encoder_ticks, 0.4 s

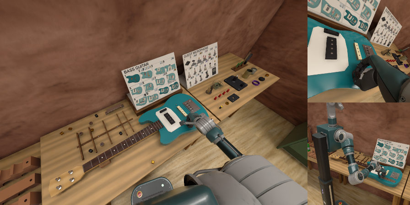R joints -25 40 3 113 13 -55 43, 383 -353 72, 0 1 -100, 93 -37 0, 16, tips 16 32 123, 23 63 125, 6 63 124, -10 43 56, -22 42 51. Torso joints 856. Base. Head -17 53. Camera 121 -26 769, 58 -18 -80, -30 -95 0
1761,2501,2084,3336,2200,1418,2537,16,16,32,123,23,63,125,6,63,124,-10,43,56,-22,42,51,856,0,0,2048,1852,2648

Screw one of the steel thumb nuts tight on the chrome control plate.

1937,2224,2102,3292,1829,1022,2882,0,17,52,116,23,55,122,6,55,122,-10,43,55,-21,42,51,856,0,0,2048,1850,2648
